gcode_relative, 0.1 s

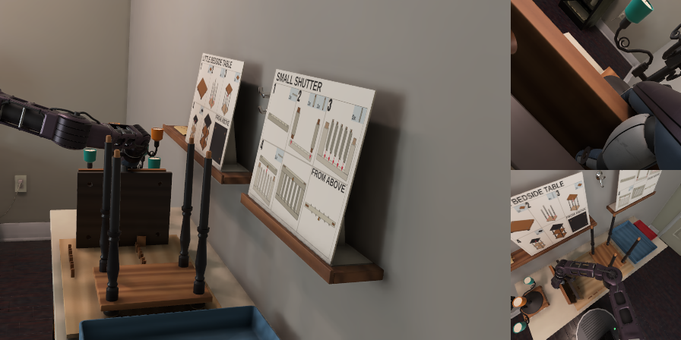R 520 -43 196, 0 -6 -100, -14 99 -5, 10, tips 13 28 104, 17 51 106, 3 50 105, -12 47 103, -23 45 91. Base. Camera 264 -1847 707, 36 91 -23, 93 -35 9

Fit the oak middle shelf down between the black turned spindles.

G91 G1 X-1.2 Y-0.6 Z16.8 A0.3 B0.1 C-0.3 S0.0
